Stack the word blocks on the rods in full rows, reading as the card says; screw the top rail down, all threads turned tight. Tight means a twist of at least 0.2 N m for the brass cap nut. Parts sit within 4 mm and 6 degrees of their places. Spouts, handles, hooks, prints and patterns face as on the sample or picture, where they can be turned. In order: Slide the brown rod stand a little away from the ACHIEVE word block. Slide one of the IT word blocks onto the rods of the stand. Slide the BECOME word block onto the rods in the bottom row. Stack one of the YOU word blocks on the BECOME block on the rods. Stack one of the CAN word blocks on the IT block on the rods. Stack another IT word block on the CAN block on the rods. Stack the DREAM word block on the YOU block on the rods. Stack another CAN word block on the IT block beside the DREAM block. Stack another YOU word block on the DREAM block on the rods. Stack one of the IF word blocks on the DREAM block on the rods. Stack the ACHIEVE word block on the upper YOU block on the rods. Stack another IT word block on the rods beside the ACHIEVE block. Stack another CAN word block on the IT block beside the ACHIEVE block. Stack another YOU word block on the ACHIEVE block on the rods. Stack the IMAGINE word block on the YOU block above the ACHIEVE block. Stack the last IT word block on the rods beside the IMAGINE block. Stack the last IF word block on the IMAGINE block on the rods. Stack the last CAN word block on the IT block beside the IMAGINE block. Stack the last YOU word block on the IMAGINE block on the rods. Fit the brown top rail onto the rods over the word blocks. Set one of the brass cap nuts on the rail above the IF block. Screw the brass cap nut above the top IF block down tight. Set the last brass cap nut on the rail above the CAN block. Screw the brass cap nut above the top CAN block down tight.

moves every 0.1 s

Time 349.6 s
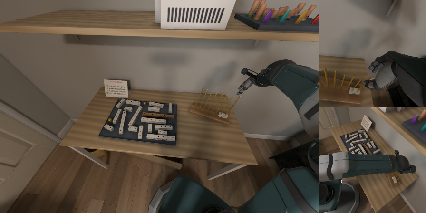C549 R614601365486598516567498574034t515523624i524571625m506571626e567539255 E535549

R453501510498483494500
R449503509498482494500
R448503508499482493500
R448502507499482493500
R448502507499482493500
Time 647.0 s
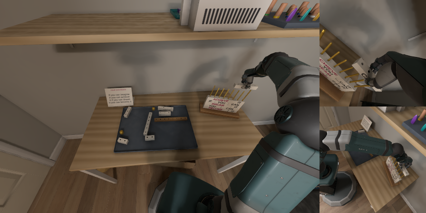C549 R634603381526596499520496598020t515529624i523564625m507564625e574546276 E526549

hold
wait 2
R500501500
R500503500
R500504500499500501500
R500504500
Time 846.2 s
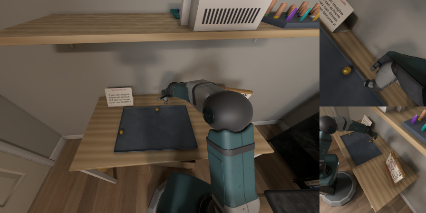C549 R509648389500600500475500597022t515522624i515574626m506543574e540551288 E526549

R465516490500494500500i500501499
R468515490500494500500
R476515493500496500500
R484515495500497500500
R491513497
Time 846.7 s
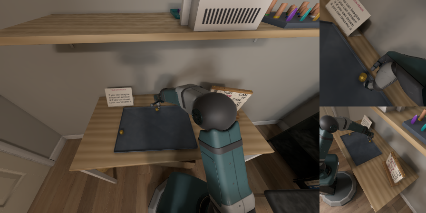C549 R497656386500600500467500594023t515521624i516573625m506543574e534554290 E526549

R496509498
hold
hold
R500500500
hold
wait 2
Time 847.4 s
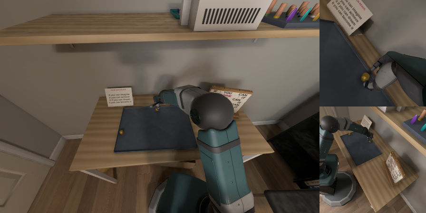C549 R496658385500600500467500594023t515521624i516573625m506543574e533555291 E526549

R500505501
R501511501
R501515501
R500515500
R500512500
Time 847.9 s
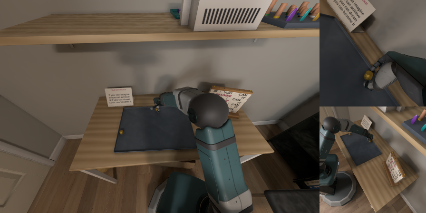C549 R496664386500600500467500594023t515521624i516573625m506543574e532558293 E526549

R500508500
hold
hold
hold
Rt500505500i500496500
hold
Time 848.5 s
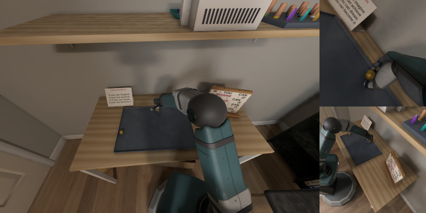C549 R496665386500600500467500594020t515523624i516572625m506543574e532559294 E526549

Rt500505500i500496500
Rt500504500i500495500
Rt500504500
Rt500504500i500495500
Rt500504500i500495500
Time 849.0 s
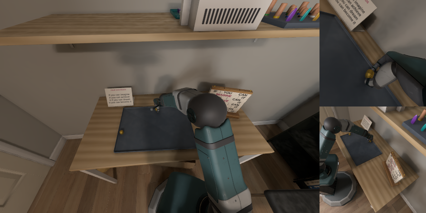C549 R496665386500600500467500594012t516528625i516566626m506543574e532559294 E526549

Rt500501499i500498499
Rt500504499i500496499m500500497
hold
Rt500506499i500495499m500500497
Rm500500497
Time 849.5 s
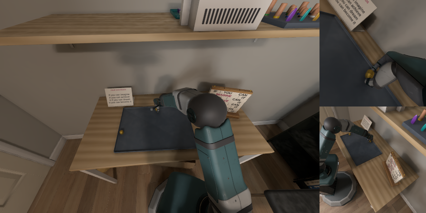C549 R496665386500600500467500594011t516528624i515565625m506544572e532559294 E526549

Rm500500497
Ri501495499m500500497
Rt500506499m500500497
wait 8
Rt500502499i500498499m500500501
Rt500496500i500504500m500500502
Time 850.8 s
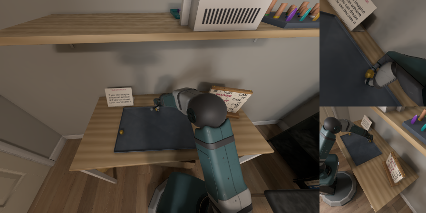C549 R496665386500600500467500594011t515528624i515565625m507544567e532559294 E526549

Rt500495500i500505500m500500503
Rt501496500m500500503
Ri499502500m500500503
Rt502500500
Rt501501500i499499500m500500502
Rt501504500i500496500
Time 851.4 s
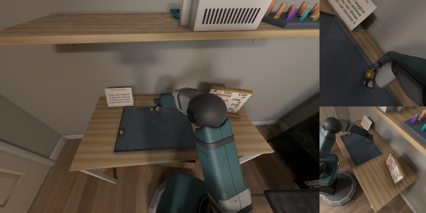C549 R496665386500600500467500594018t517524624i515570625m507543571e532559294 E526549

Rt500508499i501492499
Rt500510499i501490499m500501501
Rt498508499i501492499
Rm500500501
Rt498506499i502493499
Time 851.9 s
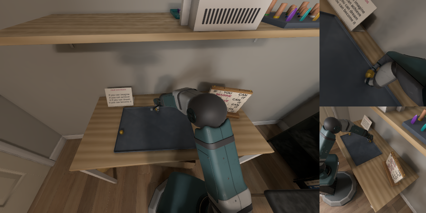C549 R496665386500600500467500594011t516529625i515565626m507544573e532559294 E526549

Rt497506498
Ri503493498m500500501
Rt497507499i504493498
Rt497508499i504493498
Rt497508499i503493498
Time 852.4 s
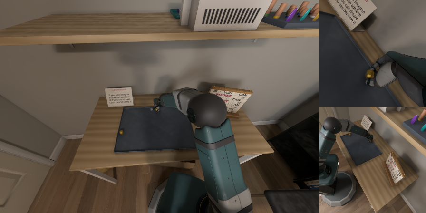C549 R496665386500600500467500594010t511529625i520564626m507544574e532559294 E526549

hold
Rt499500500i502500500
Rt499496500i502504500
Ri502504500
Rt501496500i499504500
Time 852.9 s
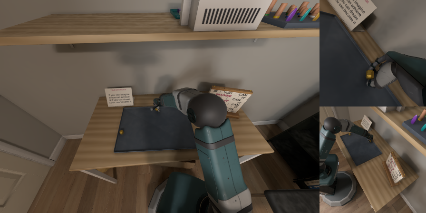C549 R496665386500600500467500594013t508527625i523567626m507544574e532559294 E526549

Rt505497500i495503500
Rt508498500i492502500
Rt508499500i493501500
Rt505502500i496498500
Rt502506499i499494499
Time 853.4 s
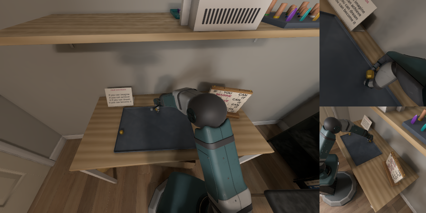C549 R496665386500600500467500594017t517525625i515570626m507544574e532559294 E526549

Rt501509499i501490499
Rt498509499i501491499
Ri501492499
hold
hold
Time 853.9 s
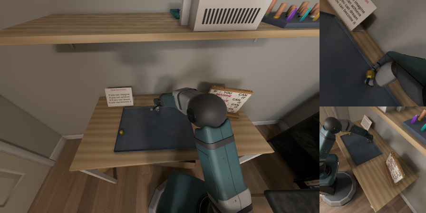C549 R496665386500600500467500594012t515528625i515566626m507544574e532559294 E526549

hold
Rt499507498
Ri502492498
hold
hold
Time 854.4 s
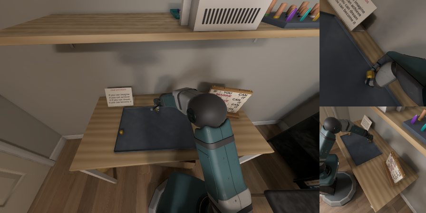C549 R496665386500600500467500594012t514528625i516566626m507544574e532559294 E526549

Rt501507498i501493498
Rt501503499i501497499
Rt500498500i500502500
Rt500496500i500504500
hold
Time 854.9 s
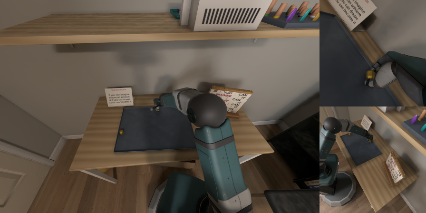C549 R496665386500600500467500594016t514525625i516568626m507544574e532559294 E526549

Rt501498500
hold
Ri499501500
Ri499500500
hold
hold
Rt500498500i500501500
Rt500496500i500504500
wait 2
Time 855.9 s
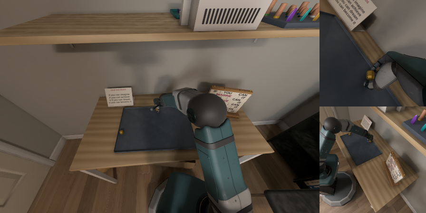C549 R496665386500600500467500594023t515521625i515573626m507544574e532559294 E526549

Rm499500500
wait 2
R500497500
R500492500
R500485500
R500479500
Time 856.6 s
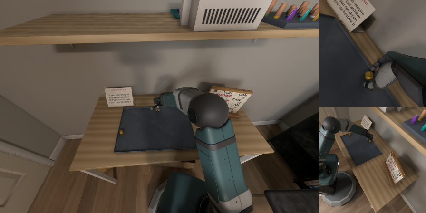C549 R496662386500600500467500594024t515520625i515574626m506544574e533557293 E526549

R500479500
R500484500
R500491500
R500496500
hold
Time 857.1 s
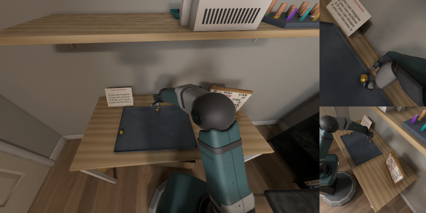C549 R496655386500600500467500594024t515520625i515574626m506544574e534555290 E526549

hold
R501491500501502502500
R501484500501505504500
R502485499502510509500
R503493499504515514500
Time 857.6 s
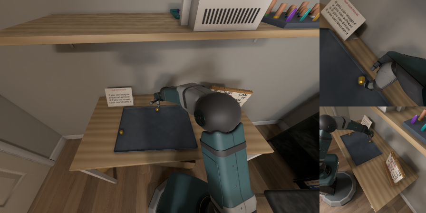C549 R496651386494600502474496597024t515520625i515574626m506544574e535552288 E526549

R504499499506522521500
R505503499506526528500
R505505498507527532500
R505506498507525534500
R505506498506523535500
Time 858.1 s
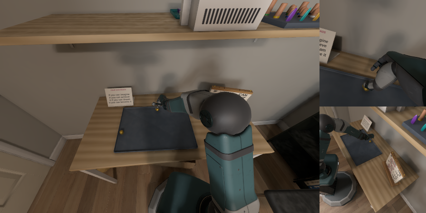C549 R497651386452584525522485596024t515520625i515574626m506544574e537550286 E526549

R505507498506520535500
R504506499505516531500
R503506499504512526500
R502511499503508520500
R501517499502505514500
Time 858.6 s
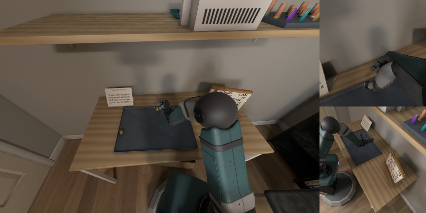C549 R497654386427550547552497585024t515520625i515574626m506544574e535556293 E526549

R500517500501503508500
R500512501
hold
hold
R500500499
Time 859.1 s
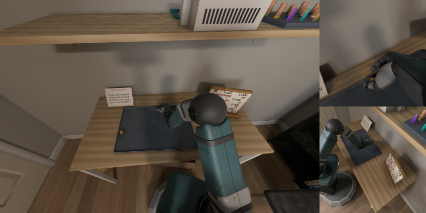C549 R497659386425544549555500584024t515520625i515574626m506544574e534560297 E526549

hold
R500500500
hold
R500501500
R500506499
R499511498
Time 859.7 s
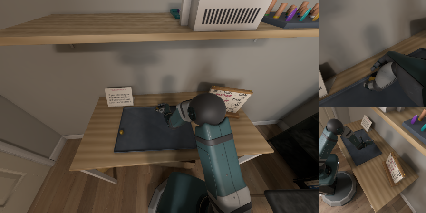C549 R497661386425544549554500584024t515520625i515574626m506544574e534561297 E526549

R499514499
R500514500
R500512500
R500508500
hold
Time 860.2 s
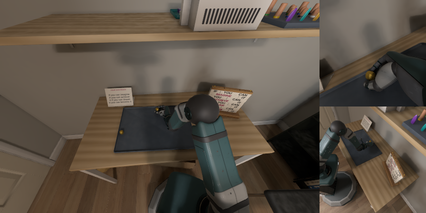C549 R497666386425544549554500584024t515520625i515574626m506544574e533565301 E526549

hold
hold
Rt500506500i499494500
hold
Ri500494500
Rt500505500i500493500
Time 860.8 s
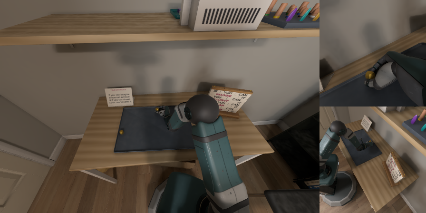C549 R497666386425544549554500584015t515526625i515568626m506544574e533566301 E526549

Rt500504500i500493500
Rt500505500i500493500
Rt501503499i501495499
Rt501507498i502492497m500500498
Rt501510497i502490496m500500497
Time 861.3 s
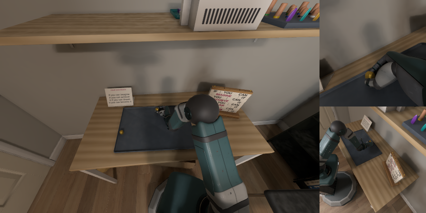C549 R497666386425544549554500584012t515527625i515564626m506544574e533565301 E526549

Ri501491497
Rt501512497i501490497m500500497
Rt501511498m500500497
Rt501510498m500500497
hold
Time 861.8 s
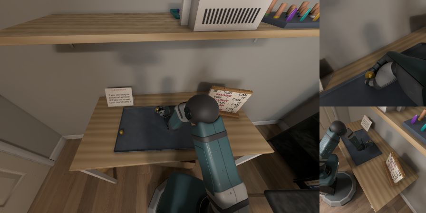C549 R497666386425544549554500584011t515528625i515564625m506544569e533566301 E526549

Rm500500497
R501497499501499498500
R501490498501497493500
R502485497501494484500m500500497
R503484495501490474500
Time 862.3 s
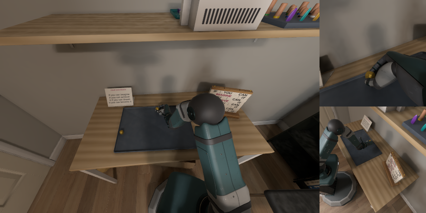C549 R498663385430555545549491587011t515528625i515564625m506544565e534562298 E526549

R504486494502486468500
R503489493502484465500m500501498
R503492492502482465500
R503493492502481465500
R502495492501479466500
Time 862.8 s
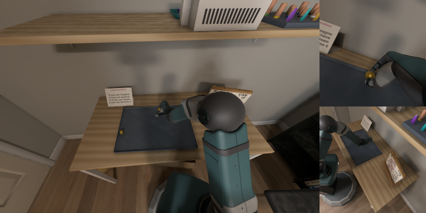C549 R501659380464588531506469595012t515528625i515564625m506545563e537552288 E526549

R502497492501478467500
R502500491501477468500
R502501491502476468500
R502503491502475469500
R502505491501475470500
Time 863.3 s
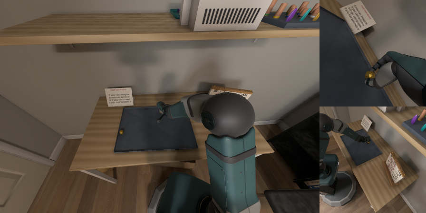C549 R504660376507596527451480585012t515528625i515564625m506545562e537549284 E526549

R502507492501476473500
R502508493501479478500
R502510494501484483500
R501511496500489489500
R501509497500494494500
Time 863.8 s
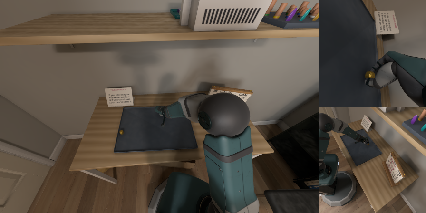C549 R506665373528590533424499565012t515528625i515564625m506545562e535550284 E526549

hold
hold
R500500500
hold
hold
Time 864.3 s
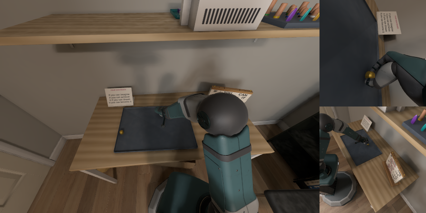C549 R506666373528590534423500564012t515528625i515564625m506545562e535550285 E526549

hold
Rt501505499i501495499
Rt500501500i500499500
Rt500498500i500502500
R500498500t500496500i500504500
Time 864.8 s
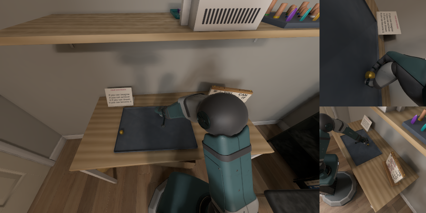C549 R506666373528590534424500564014t515526625i515566626m506545562e535550285 E526549

R500493500499502501500t500492500i500508500m500500502
R501487501497505503500t500494500i500507500m500499507
R501485501495509506500t500497500m500499508
R501486502494512509500m500499508
R501490502493514510500m500500505
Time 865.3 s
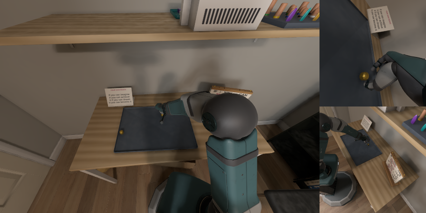C549 R506660373523595523433497575023t515520625i515573626m506543572e536548282 E526549

R502493502493515510500m500500502
R502495501493515510500m500500502
R502496501493515510500
R501496502493515510500
R502497502494515510500
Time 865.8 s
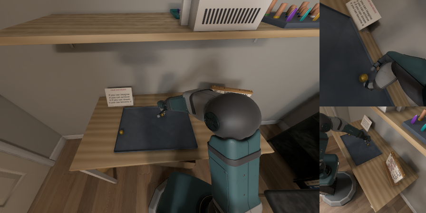C549 R506657373509599507457498590023t515520625i515573626m506543574e538548282 E526549

R502499501495513508500
R502499501496510506500
R501499501497507504500
R501499500498505503500
R500500500
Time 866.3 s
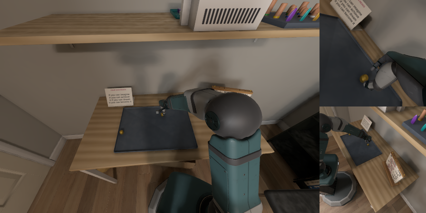C549 R506657373500600500471500596023t515520625i515573626m506543574e538548282 E526549

hold
R500500500
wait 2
R501506500
R501513501
R501517501
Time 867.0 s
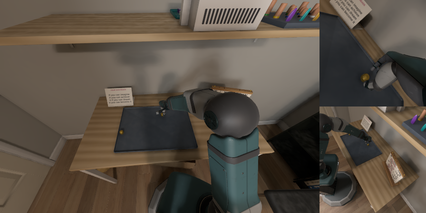C549 R506660374500600500471500596023t515520625i515573626m506543574e538549284 E526549

R501516500
R501513499
R500509500
hold
R500501500
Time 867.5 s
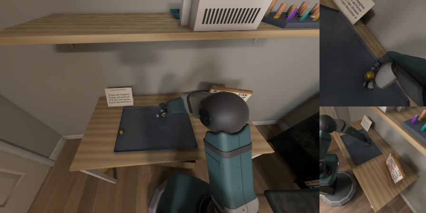C549 R507666374500600500471500596023t515520625i515573626m506543574e537551287 E526549

hold
hold
Rt500506500i500494500
hold
Rt500506500i500494500
Rt500505500i500494500
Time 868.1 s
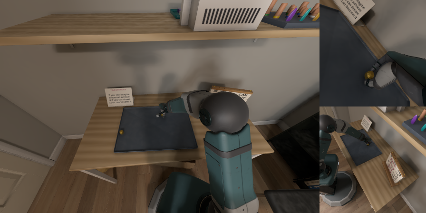C549 R507666374500600500471500596015t515526625i516568626m506543574e537551287 E526549

Rt500505500i500494500
Rt500505500i500494500
Rt500503499i500496499
Rt501507498i501493498m500500497
Ri501493497
Rt501510498i501491498m500500497
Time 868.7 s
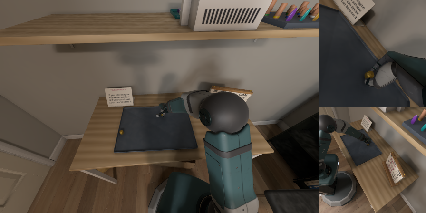C549 R507666374500600500471500596011t515528625i516564626m506544572e537551287 E526549

Rm500500497
hold
Rt500509498m500500497
R501499500
R504493501500501500500m500500497
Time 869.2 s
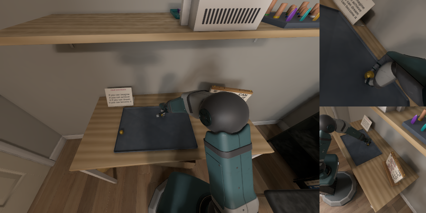C549 R507665374500600500471500596010t515529625i515564626m506544568e537551287 E526549

R508486503500502500500
R519478506500504500500
R530473509500506500500m500501498
R538469511500508500500
R541467512500508500500
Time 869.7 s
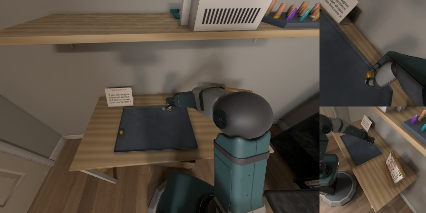C549 R520652378500600500480500598011t515529625i515564626m506545565e542547282 E526549

R543465512500509500500
R544465512500509500500
R545466511500508500500
R545466510500508499500
R545466510500508500500
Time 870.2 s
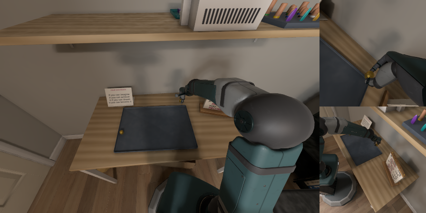C549 R542635383500600500496500600011t515529625i515564626m506545565e550543276 E526549

R545466509500509500500
R545466509500508500500
R545466508500508500500
R545466507500508500500
R545467507500508500500
